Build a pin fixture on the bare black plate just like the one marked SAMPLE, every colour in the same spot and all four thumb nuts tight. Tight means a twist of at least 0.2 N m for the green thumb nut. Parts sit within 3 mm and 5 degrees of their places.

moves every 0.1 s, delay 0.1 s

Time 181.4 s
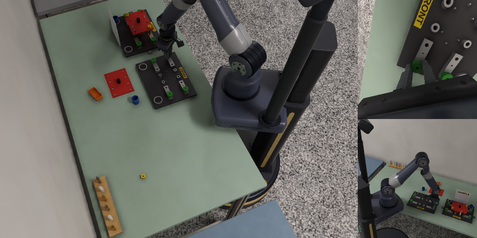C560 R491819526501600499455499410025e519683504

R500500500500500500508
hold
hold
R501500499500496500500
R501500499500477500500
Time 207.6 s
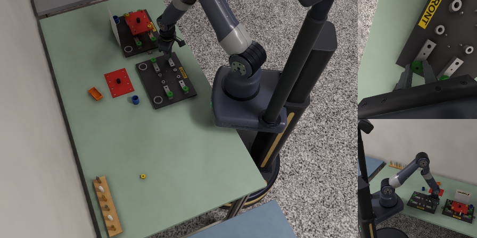C560 R490820526500600500460500408026e519684505

hold
hold
R500499499500500500510
R500499499500500500509
hold
hold
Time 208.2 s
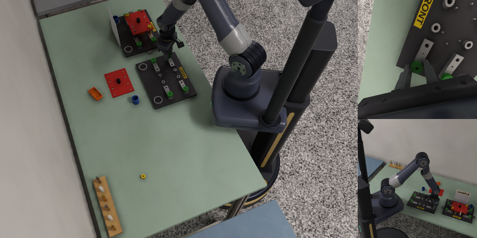C560 R490820526501600500456500410034e519684504

R501500500
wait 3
R498485498500498500500
R492473495500493500503
R478476486500479500500
R464487478500465500500
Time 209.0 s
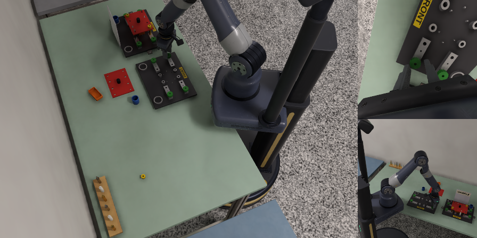C560 R489814525501600500460500408037e521680501

R456495474500459500500
R455500474500458500504
R455502474500458500500
R455503473500458501500
R455503473500458501500
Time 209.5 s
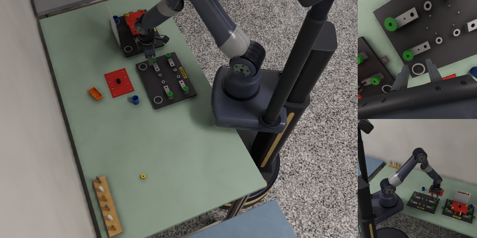C560 R466812511501600500533500406041e511683491

R455502474500458500504
R456502474500458500500
R456503473500458501500
R455502473500457501500
R455502474500457500504
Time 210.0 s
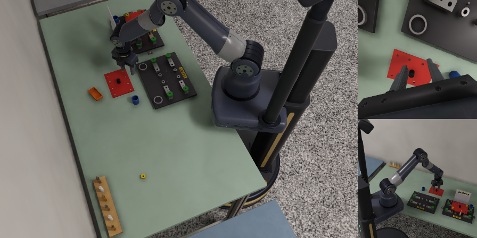C560 R439814494500600501594500467045e496695480

R456502474500459500500
R456502474500458501500
R457503474500458501500
R459504476500461500503
R466509480500468500500
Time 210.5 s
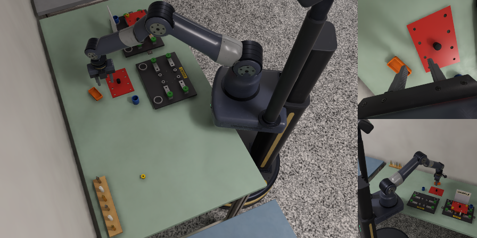C560 R417815481500600501593500538049e488709473

R476513486500477501500
R488509492499487501500
hold
hold
hold
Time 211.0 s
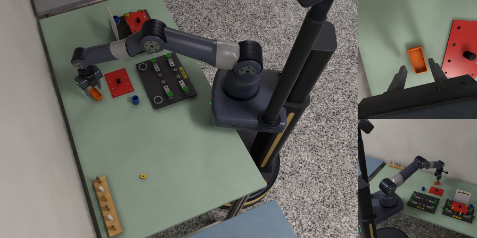C560 R406820473500600500572500569052e482723469

hold
hold
R500499501
R500498502
hold
hold
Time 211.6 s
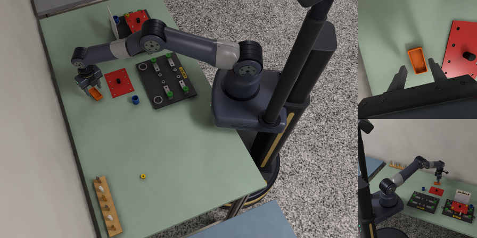C560 R406820474500600500573500569052e482723470

hold
R502508500500501499500
R503517500500501499492
R503518500
R501513500
R501507500
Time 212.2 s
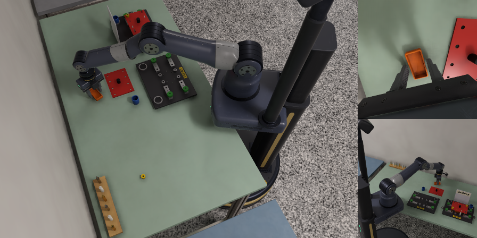C560 R406826474501600500573500568044e481726470

hold
hold
R501499501500500500486
hold
hold
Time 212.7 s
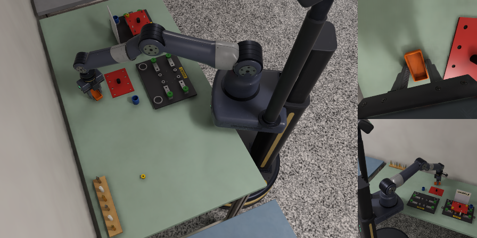C560 R406827474501600500573500568036e481728470

hold
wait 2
R508485502500501500500
R517472504500502500500
R532473508500503500500
R545484511500505500500
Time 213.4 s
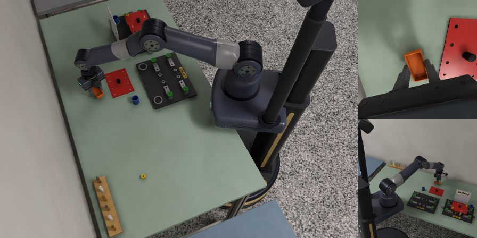C560 R409821475501600500574500567036e483720470

R551491512500506500500
R552495512500506500500
R553497513500506500500
R552497513500506499500
R552498513500506499500
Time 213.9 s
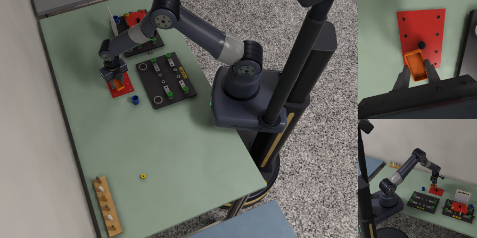C560 R438816483499600500582501558036e497693475

R553498513500506499500
R552497513500505500500
R552497513500505500500
R553497513500506500500
R552497512500506499500
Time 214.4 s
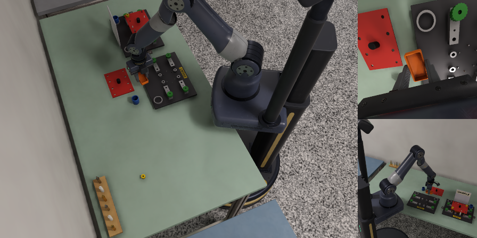C560 R467815490499600500587501549036e509681481

R551499512500506499500
R547502512501505500500
R538510510501504500500
R526516506500503499500
R514512503
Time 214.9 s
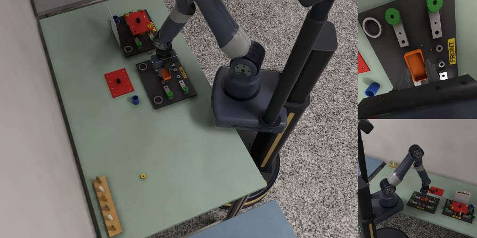C560 R489816497499600500591501541036e516677486

hold
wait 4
R500500500
hold
hold
hold
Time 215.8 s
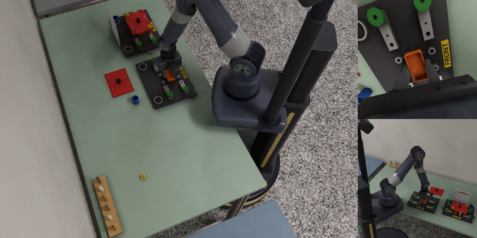C560 R492820497500600500592500539036e514679488

R501501500
R501503500500501500500
R501504500
R501506500
R501507500
R500506500
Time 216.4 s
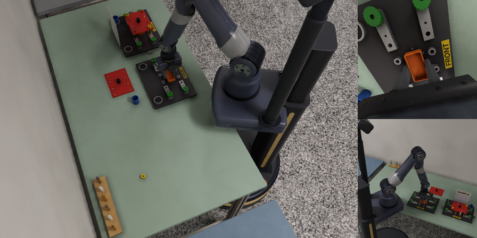C560 R492822497500600500592500539036e513681489

R500503500
hold
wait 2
R500500500500500500510
hold
hold
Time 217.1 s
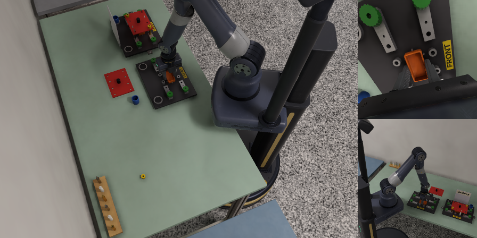C560 R492823497501600500592499539037e512682489

R501499500
hold
hold
hold
R499486498500499500500
R494474494500497500500
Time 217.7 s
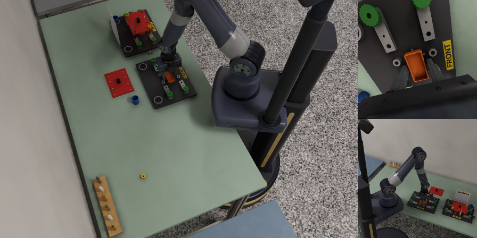C560 R492822497501600500592499539046e512682489

R482475484501493500500
R470483475500488500500
R463490469500485500500
R462496468500485500500
R461498468499485501500
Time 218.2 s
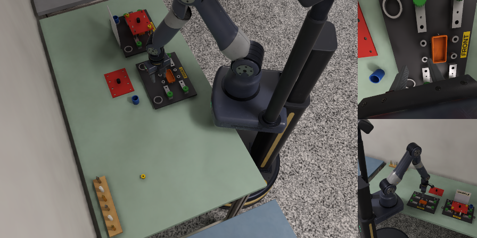C560 R479813485501600501583499556046e514676478

R461498468499485501503
R463499469500486500500
R464501470500486500500
R471506475499488501500
R479510482499492501500
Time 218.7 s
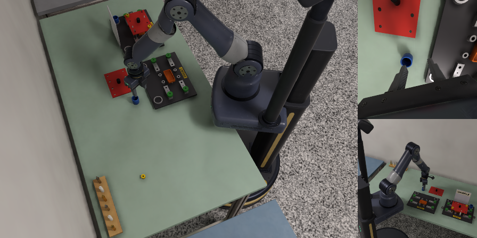C560 R458813468500600501565499576049e506682467

R489507491
R497502498500499500500
hold
hold
hold
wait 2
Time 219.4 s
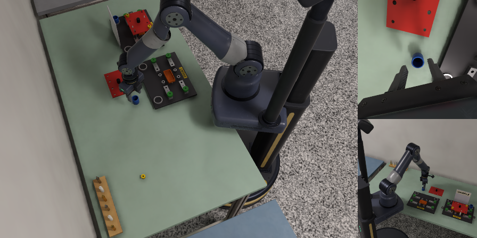C560 R454816464500600500561500580049e502686464

R502499501
hold
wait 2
R501510501
R501520501499500500491
R501521501
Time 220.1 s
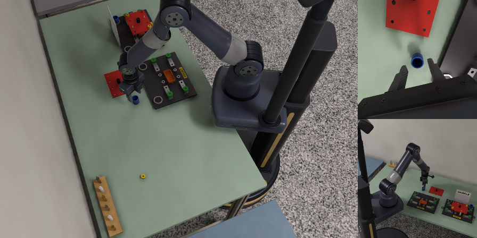C560 R454817464500600500561500579049e501687464

R501516500
R501508500500500500500
R501502500
hold
R501499500500500500486
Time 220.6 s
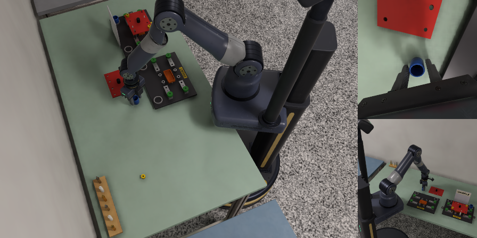C560 R454825464501600500561500579040e497692465

hold
hold
hold
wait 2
R502490508500497500500
R503481517500494500500
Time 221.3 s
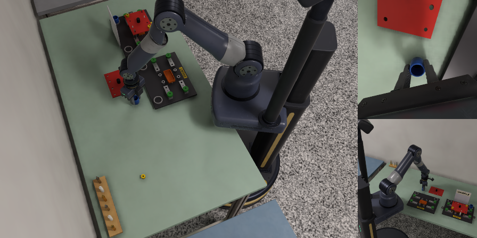C560 R454824464501600500561500580031e497692465

R506481529500491500500
R507486540500488500500
R507491545501487500500
R507494545501486501500
R507495546501485501500
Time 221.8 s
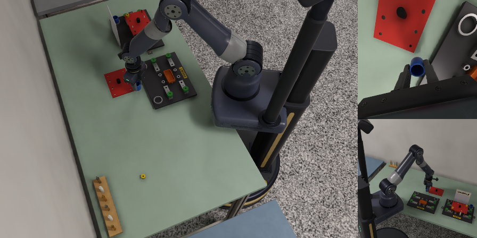C560 R457816484500600500542500591031e503686477

R508495545501486500500
R507496544501486500500
R507498542500487500500
R506503534500490500500
R504508525501492500500
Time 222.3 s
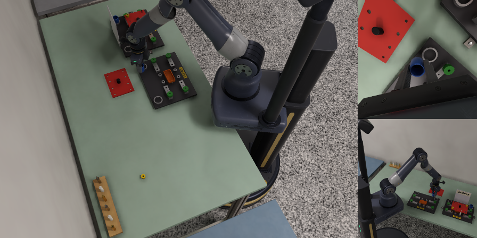C560 R459815506500600500519500598031e506687488

R503507513
R501502504
hold
hold
hold
hold
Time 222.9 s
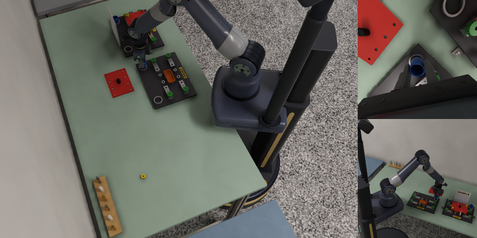C560 R460817512500600500512500599031e506689492

hold
R500499499
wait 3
R501502500
R501504500499500499500
R501505500
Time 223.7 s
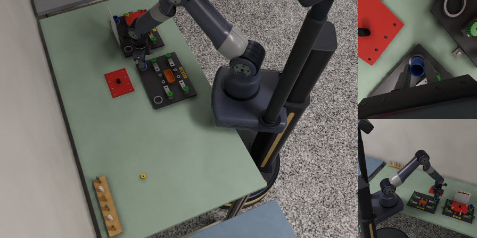C560 R460818512501600500512500599031e505690493

R501506500
R501506499
R501505499
R501503500
hold
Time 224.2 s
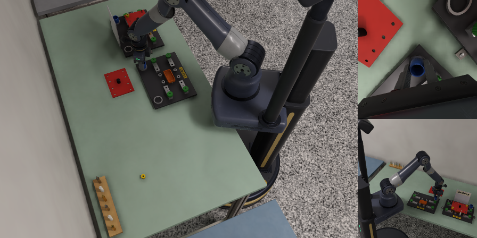C560 R460821512501600499512501599031e504692493

hold
R501500500
R501500500500500500511
R501499500
hold
hold
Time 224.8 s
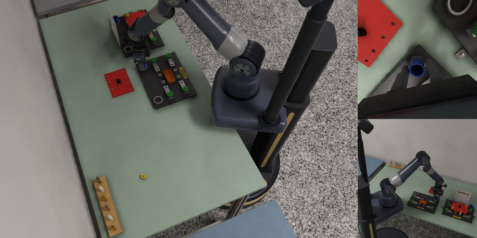C560 R460821512501600499512501599042e504692493

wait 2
R501490500
R501479500
R501470500
R501467500
R501470500
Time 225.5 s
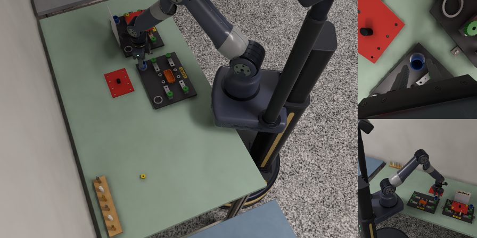C560 R460813512501600499512500599042e507687492

R501476500
R501486500
hold
hold
hold
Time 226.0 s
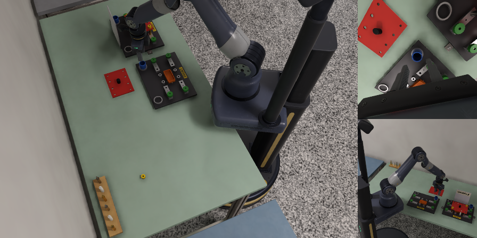C560 R460803512501600499512501599042e512681489

B500500502
B501500508
B502499517
B504499526
B505499534
B506499542
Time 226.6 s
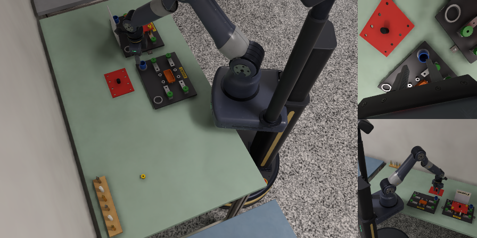C560 R457803506501600499507501600042e510681486

B507499551
B508499558
B509499563
B509499569
B510499572
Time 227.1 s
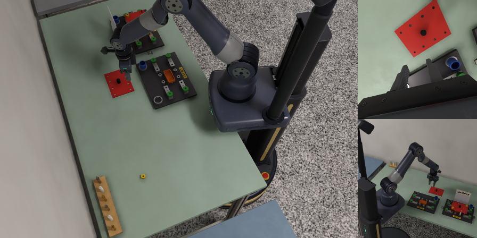C560 R445803477501600500485501599042e501681467

B510498576
B511498579
B511498581
B511499580
B511499581
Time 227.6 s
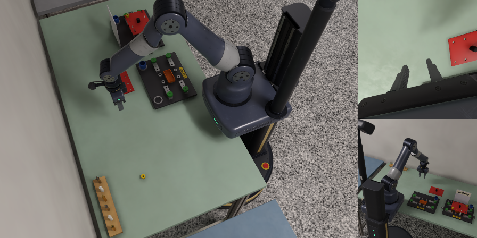C560 R441803437501600500456501590042e497681443

B511499578
B510498576
B510498573
B509499569
B508499561
